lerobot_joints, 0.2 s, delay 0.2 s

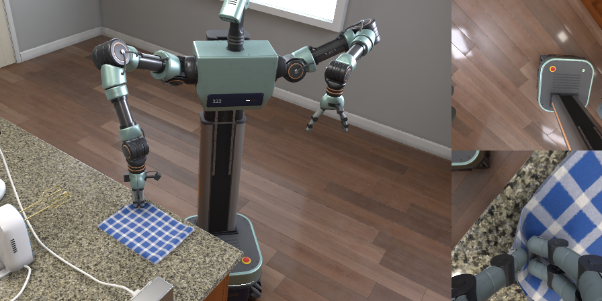R joints -45 136 112 -69 31 -149, 432 -397 935, 3 0 -100, 100 1 3, 0, tips 0 -8 146, 12 9 147, -12 8 148. L joints 12 116 140 -64 78 -46, 313 327 1148, 0 0 -100, 0 -100 0, 126, tips 0 75 145, 12 -74 147, -12 -74 147. Torso joints 739. Camera 1742 -362 2061, -81 17 -56, 17 98 6
{"right_j1.pos": -44.8, "right_j2.pos": 135.7, "right_j3.pos": 112.1, "right_j4.pos": -69.5, "right_j5.pos": 30.7, "right_j6.pos": -149.2, "right_grip.pos": 0, "right_thumb_x.pos": 0.0, "right_thumb_y.pos": -8.2, "right_thumb_z.pos": 146.3, "right_index_x.pos": 11.5, "right_index_y.pos": 9.0, "right_index_z.pos": 147.5, "right_middle_x.pos": -11.5, "right_middle_y.pos": 8.4, "right_middle_z.pos": 147.6, "left_j1.pos": 11.7, "left_j2.pos": 116.2, "left_j3.pos": 139.9, "left_j4.pos": -63.7, "left_j5.pos": 78.5, "left_j6.pos": -45.6, "left_grip.pos": 100, "left_thumb_x.pos": 0.0, "left_thumb_y.pos": 75.1, "left_thumb_z.pos": 145.4, "left_index_x.pos": 11.5, "left_index_y.pos": -74.1, "left_index_z.pos": 146.5, "left_middle_x.pos": -11.5, "left_middle_y.pos": -74.1, "left_middle_z.pos": 146.5, "t1.pos": 739.2}

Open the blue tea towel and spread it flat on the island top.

{"right_j1.pos": -40.8, "right_j2.pos": 134.2, "right_j3.pos": 113.5, "right_j4.pos": -69.3, "right_j5.pos": 34.4, "right_j6.pos": -149.8, "right_grip.pos": 0, "right_thumb_x.pos": 0.0, "right_thumb_y.pos": 1.8, "right_thumb_z.pos": 142.3, "right_index_x.pos": 11.5, "right_index_y.pos": 1.0, "right_index_z.pos": 144.5, "right_middle_x.pos": -11.5, "right_middle_y.pos": -1.6, "right_middle_z.pos": 144.6, "left_j1.pos": 11.9, "left_j2.pos": 115.9, "left_j3.pos": 140.0, "left_j4.pos": -63.8, "left_j5.pos": 78.8, "left_j6.pos": -45.4, "left_grip.pos": 100, "left_thumb_x.pos": 0.0, "left_thumb_y.pos": 75.1, "left_thumb_z.pos": 145.4, "left_index_x.pos": 11.5, "left_index_y.pos": -74.1, "left_index_z.pos": 146.5, "left_middle_x.pos": -11.5, "left_middle_y.pos": -74.1, "left_middle_z.pos": 146.5, "t1.pos": 739.1}
